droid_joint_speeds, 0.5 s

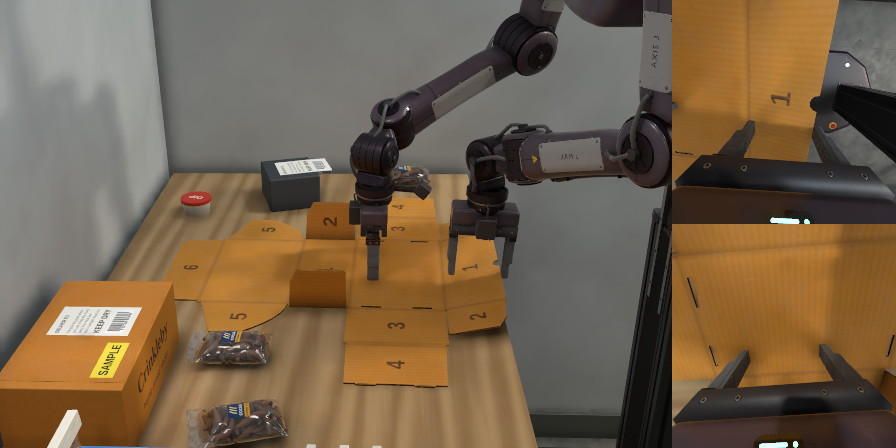R joints 12 11 -32 63 -36 -63 62, 422 -117 795, 1 0 -100, 0 100 0, 99. L joints -5 7 -61 82 12 -72 139, 237 -47 816, 5 0 -100, -100 2 -5, 82. Torso joints 945. Base. Camera 408 1242 1501, 5 -90 -42, -100 -5 -2

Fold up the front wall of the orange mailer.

[0.00, 0.00, 0.00, 0.00, 0.00, 0.00, 0.00, 0.09, 0.02, 0.34, -0.18, 0.49, 0.19, 0.21, 0.07, 0.27, 0.001, 0.000, 0.000, 0.000]
